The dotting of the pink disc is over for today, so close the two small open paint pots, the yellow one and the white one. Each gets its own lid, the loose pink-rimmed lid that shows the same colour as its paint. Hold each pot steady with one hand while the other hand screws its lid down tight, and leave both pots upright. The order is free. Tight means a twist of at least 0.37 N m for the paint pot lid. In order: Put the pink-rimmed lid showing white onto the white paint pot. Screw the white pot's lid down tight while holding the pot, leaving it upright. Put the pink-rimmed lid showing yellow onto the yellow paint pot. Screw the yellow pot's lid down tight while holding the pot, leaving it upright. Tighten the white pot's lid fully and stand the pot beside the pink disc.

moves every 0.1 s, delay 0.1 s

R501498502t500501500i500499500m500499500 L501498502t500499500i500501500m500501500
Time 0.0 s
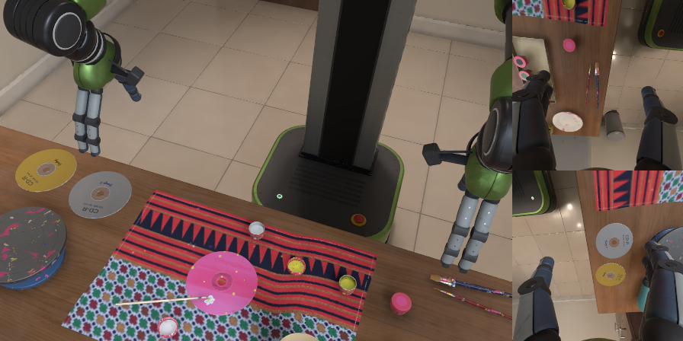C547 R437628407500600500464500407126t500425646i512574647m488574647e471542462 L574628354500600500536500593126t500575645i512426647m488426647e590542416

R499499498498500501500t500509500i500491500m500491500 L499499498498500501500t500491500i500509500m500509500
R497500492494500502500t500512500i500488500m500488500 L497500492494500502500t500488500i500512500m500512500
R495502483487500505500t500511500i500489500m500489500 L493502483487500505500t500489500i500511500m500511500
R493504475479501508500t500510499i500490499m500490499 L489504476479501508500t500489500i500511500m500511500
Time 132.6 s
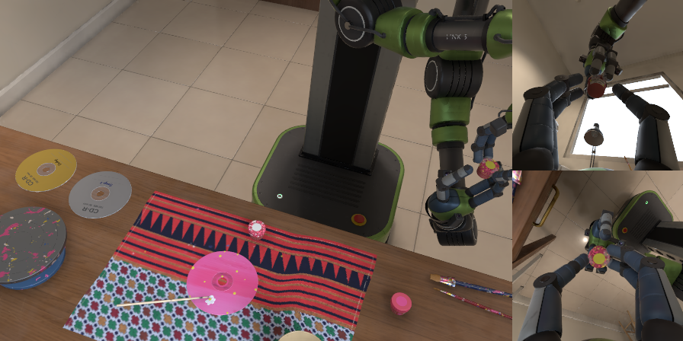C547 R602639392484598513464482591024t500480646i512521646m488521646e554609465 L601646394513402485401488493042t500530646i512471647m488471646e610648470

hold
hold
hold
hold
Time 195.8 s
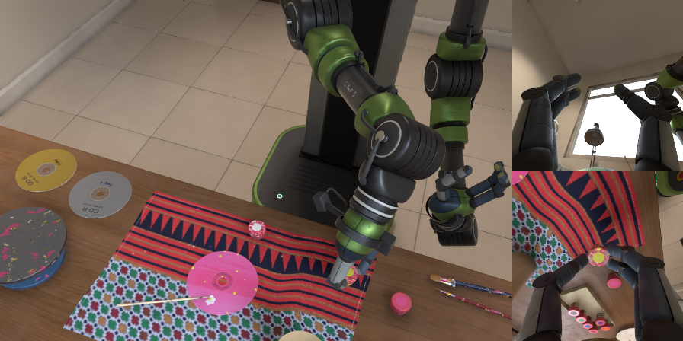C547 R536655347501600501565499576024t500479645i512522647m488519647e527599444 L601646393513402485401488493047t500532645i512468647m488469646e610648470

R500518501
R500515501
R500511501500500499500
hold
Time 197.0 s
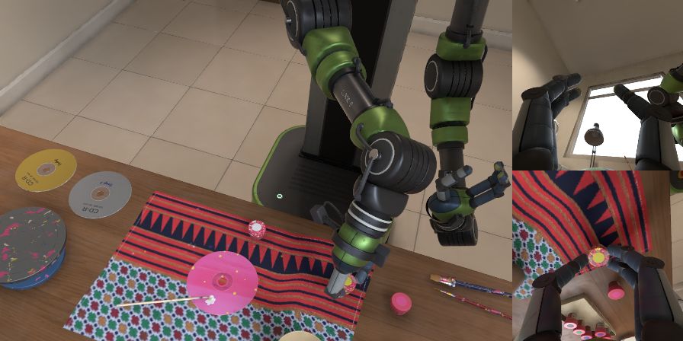C547 R537662347503600502564497576024t500479645i512522647m488519647e526598444 L601646393513402485401488493047t500532645i512468647m488469646e610648470

hold
Rt500503499i500497499m500498499
Rt500501500i500499500m500499500
Rt500499500i500501500m500501500
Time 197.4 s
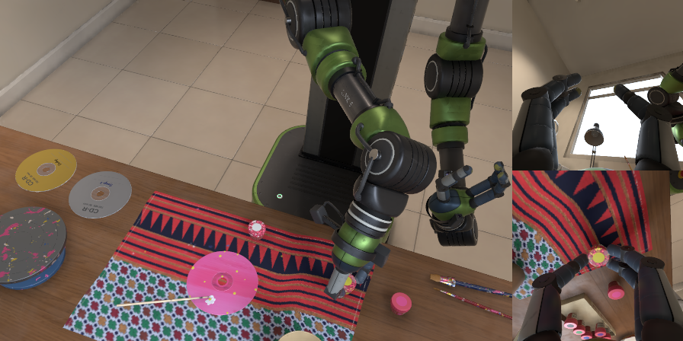C547 R537662347503600502564497576025t500478645i512522647m488520647e526598444 L601646393513402485401488493047t500532645i512468647m488469646e610648470

Rt500497500i500503500m500503500
Rt500496500i500504500m500504500
Rt500493500i500507500m500508500
Rt500492500i500507500m500509500
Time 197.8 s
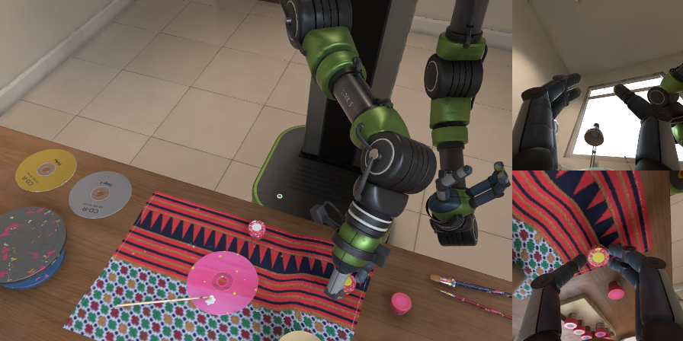C547 R537662347503600502564497576032t500475646i512525647m488523647e526598444 L601646393513402485401488493047t500532645i512468647m488469646e610648470

hold
hold
hold
hold
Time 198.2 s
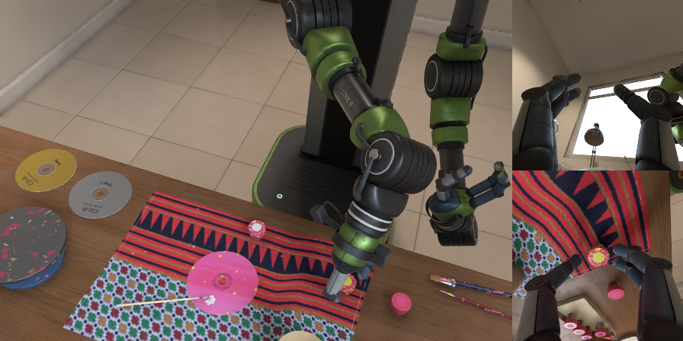C547 R537662347503600502564497576046t500468646i512531647m488531647e526598444 L601646393513402485401488493047t500532645i512468647m488469646e610648470

hold
R500497501
R500494501
R500486501
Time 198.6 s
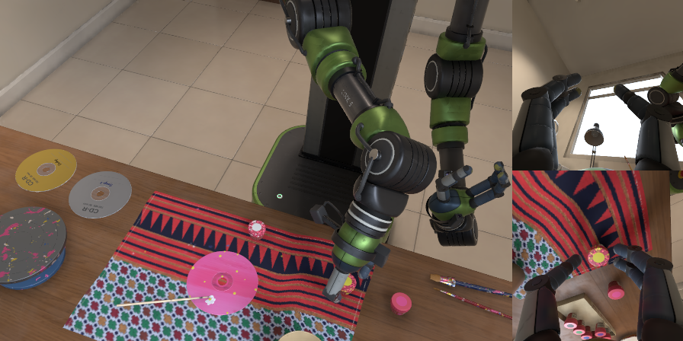C547 R537662347503600502565497576046t500468646i512531647m488531647e526598444 L601646393513402485401488493047t500532645i512468647m488469646e610648470

R499475502
R499463502
R499453502
R499452502
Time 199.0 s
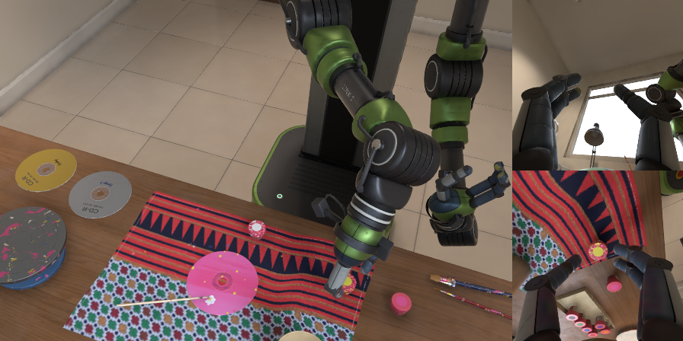C547 R537654347503600502565497576046t500468646i512531647m488531647e526599444 L601646393513402485401488493047t500532645i512468647m488469646e610648470

R500460502
R500472502
hold
hold
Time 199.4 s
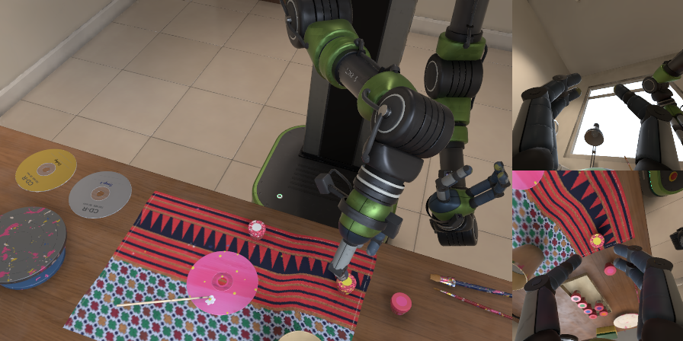C547 R537643347503600502564497576046t500468646i512531647m488531647e526597443 L601646393513402485401488493047t500532645i512468647m488469646e610648470

hold
hold
hold
R492500506500499500500t500502499i500498499m500498499
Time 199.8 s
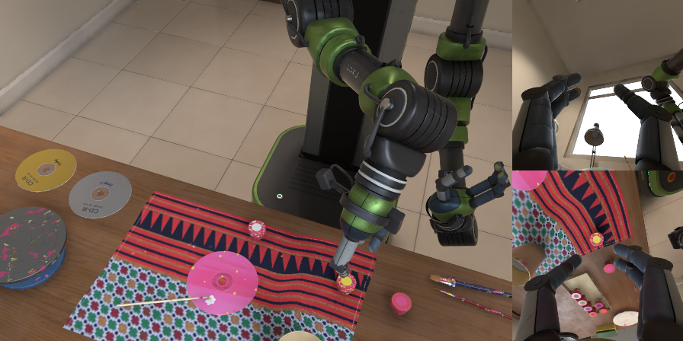C547 R537642347503600502564497576046t500468646i512531647m488531647e526597443 L601646393513402485401488493047t500532645i512468647m488469646e610648470

R483501513500497500500t500506499i500495499m500495499
R468504524500494499500t500502500i500498500m500498500
R455506533499492499500t500504499i500496499m500497499
R445508541499490499500t500498500i500501500m500501500
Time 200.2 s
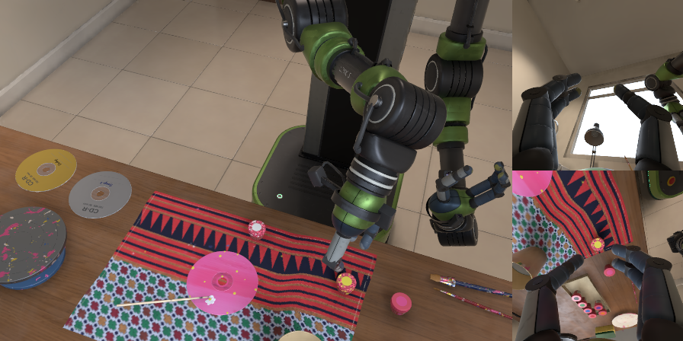C547 R532642351503600502562496579039t500471645i512528646m488528646e522607448 L601646393513402485401488493047t500532645i512468647m488469646e610648470

R439508546499490499500
R438510546500490499500t500498501m500502501
R441513544500491500500
R449519538500493500500
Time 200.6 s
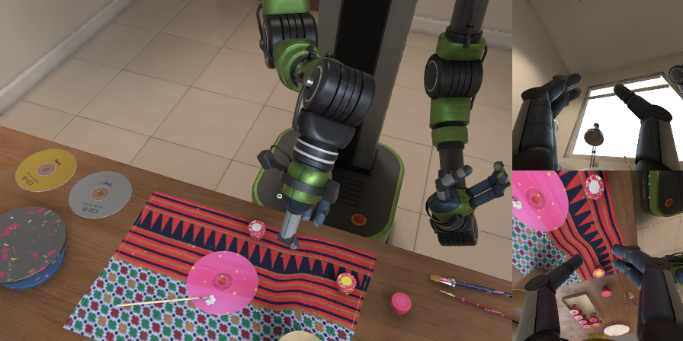C547 R514645364504600501553497585042t500470645i512529646m488529646e512623460 L601646394513402485401488493047t500532645i512468647m488469646e610648470

R459523531
R472520522
R483515514
R491508508
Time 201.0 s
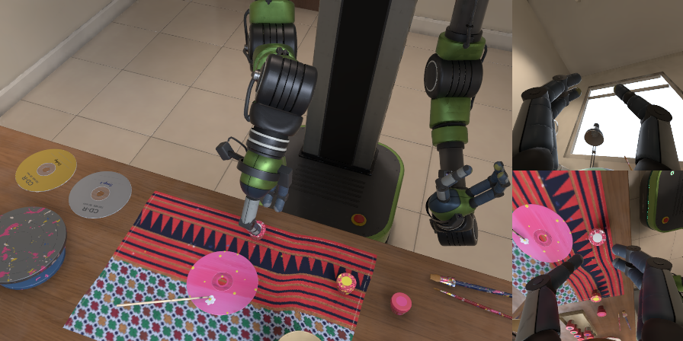C547 R501652374504600501549497587042t500470646i512529646m488529647e507630468 L601646394513402485401488493047t500532645i512468647m488469646e610648470

hold
hold
hold
hold
